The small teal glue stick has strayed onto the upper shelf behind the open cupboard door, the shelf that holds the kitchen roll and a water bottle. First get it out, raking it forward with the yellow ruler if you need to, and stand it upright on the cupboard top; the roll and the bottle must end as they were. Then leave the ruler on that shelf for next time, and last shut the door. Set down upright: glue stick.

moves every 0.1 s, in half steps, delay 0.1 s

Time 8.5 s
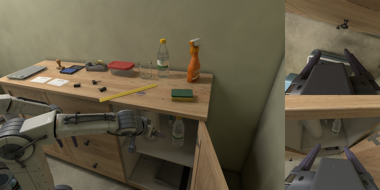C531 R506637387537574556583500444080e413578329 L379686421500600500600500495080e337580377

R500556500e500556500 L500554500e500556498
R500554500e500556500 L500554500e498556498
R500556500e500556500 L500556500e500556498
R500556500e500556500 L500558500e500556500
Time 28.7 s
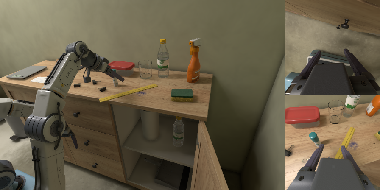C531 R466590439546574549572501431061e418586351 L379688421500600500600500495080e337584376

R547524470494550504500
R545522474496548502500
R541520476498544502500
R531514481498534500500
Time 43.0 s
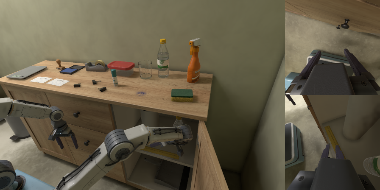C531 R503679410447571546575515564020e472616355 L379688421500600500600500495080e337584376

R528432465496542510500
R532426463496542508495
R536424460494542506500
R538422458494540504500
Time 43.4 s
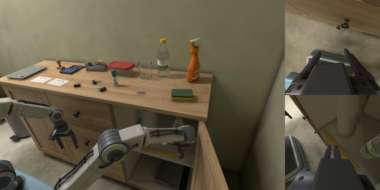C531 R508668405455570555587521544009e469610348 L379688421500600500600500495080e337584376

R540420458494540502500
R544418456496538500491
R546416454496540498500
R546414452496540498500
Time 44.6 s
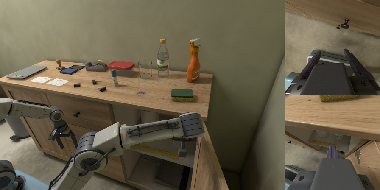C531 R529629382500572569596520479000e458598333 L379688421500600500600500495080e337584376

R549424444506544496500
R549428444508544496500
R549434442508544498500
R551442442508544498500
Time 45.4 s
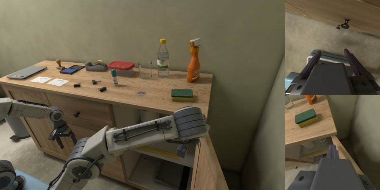C531 R546609364535567566576522438000e457597326 L379688421500600500600500495080e337584376

R559504433512544511500
R559516433509544514500
R555528433509542516500
R553540432509542518500
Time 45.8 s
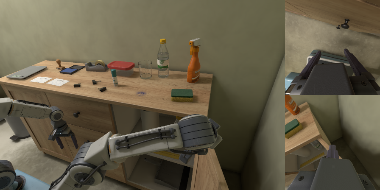C531 R555610353546565560557530424000e459598323 L379688421500600500600500495080e337584376

R547550432509540520500
R541558434507538522500
R529554441505534520500
R514548453503528518500
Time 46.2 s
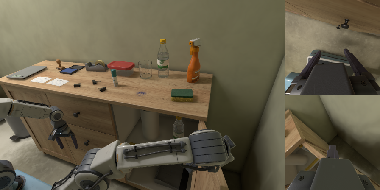C531 R563618343551568553535540415000e463602320 L379688421500600500600500495080e337584376

R490534465499518514500
R469524473494510510500
R451512476484500507500
R441506473476494509500
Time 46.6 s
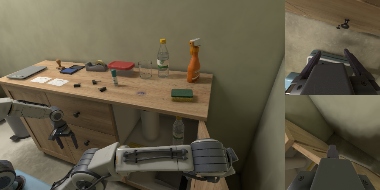C531 R561623337550572547523541412000e462601319 L379688421500600500600500495080e337584376

R429504469467486512500
R423500466463484512500
R419500472461480516500
R413500476461480520500
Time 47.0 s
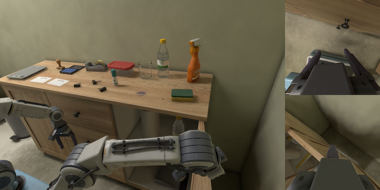C531 R551624332543582537527527408000e456596320 L379688421500600500600500495080e337584376

R409500486463478522500
R404498494467478526500
R399500509473476529500
R397498521477476531500
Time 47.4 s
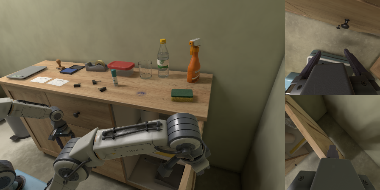C531 R536624330529593524536513407000e451593323 L379688421500600500600500495080e337584376

R398498535481476529500
R404498548485476527500
R411500560491478524500
R419500570497478518500
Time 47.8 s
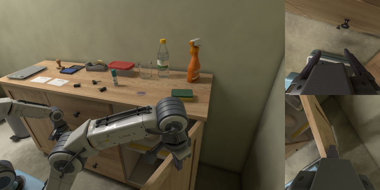C531 R520624336511598516546509412000e447591327 L379688421500600500600500495080e337584376

R428500581501480512500
R436500589506480506500
R445500598508480502500
R453500602512480497500
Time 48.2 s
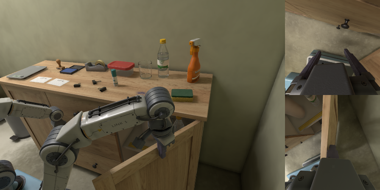C531 R509624348503598517555513418000e440588331 L379688421500600500600500495080e337584376

R463498608514480493500
R471498611517482489500
R481498613519482487500
R487498614521484485500
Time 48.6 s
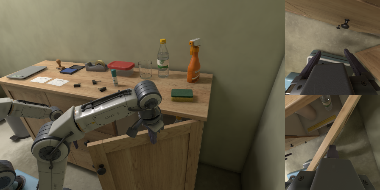C531 R503624365505597525564516425000e433586333 L379688421500600500600500495080e337584376

R495500612523486485500
R499500606521488485500
R504500594519490487500
R506500580517492487500
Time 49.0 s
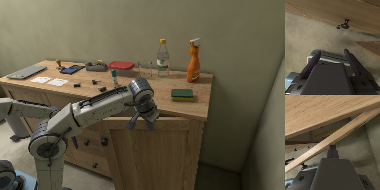C531 R502624383510593536571519432000e430585335 L379688421500600500600500495080e337584376

R509498564515494489500
R508498552512496491500
R506498540
R504500532506498496500
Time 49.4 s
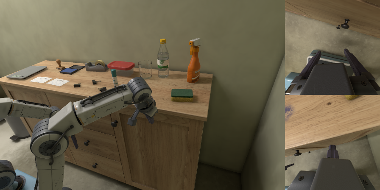C531 R503624393514589543575519436000e429585337 L379688421500600500600500495080e337584376

R505500522504500498500
R503500514
R502500506502500498500
hold
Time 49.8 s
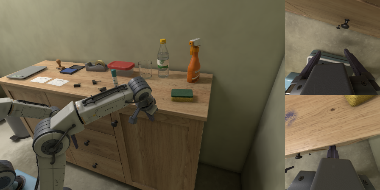C531 R504624397515588545575520437000e430585338 L379688421500600500600500495080e337584376

R500500500
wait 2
R496496492
R493490482500500500510
R486482463
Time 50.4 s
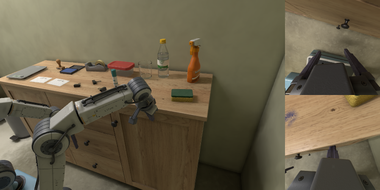C531 R504624397515588546575520437000e430585337 L379688421500600500600500495080e337584376

R478474449500500500528
R471468433
R467464426500500500531
R467464426
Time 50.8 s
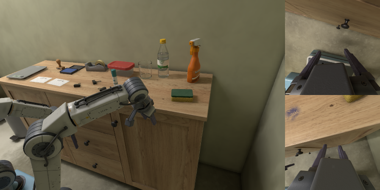C531 R501620390516587546575520437038e425584334 L379688421500600500600500495080e337584376

R471468433500500502512
R478476449
R486482463
R491490480
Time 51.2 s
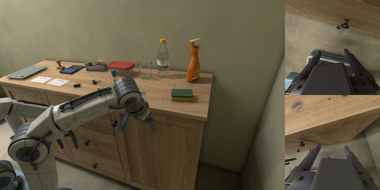C531 R496615379515587546575520437080e420583331 L379688421500600500600500495080e337584376

hold
hold
hold
hold
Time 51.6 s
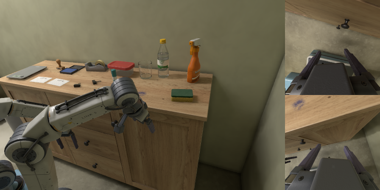C531 R495614376515587546575520437080e419583330 L379688421500600500600500495080e337584376

hold
hold
hold
hold
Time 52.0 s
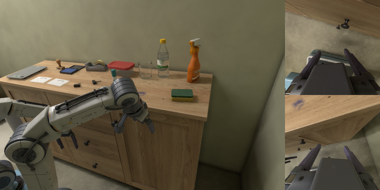C531 R495614376515588546575520437080e419583330 L379688421500600500600500495080e337584376

hold
hold
hold
hold
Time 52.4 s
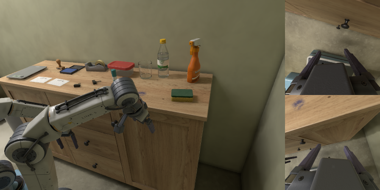C531 R495614376515588546575520437080e419583330 L379688421500600500600500495080e337584376

done
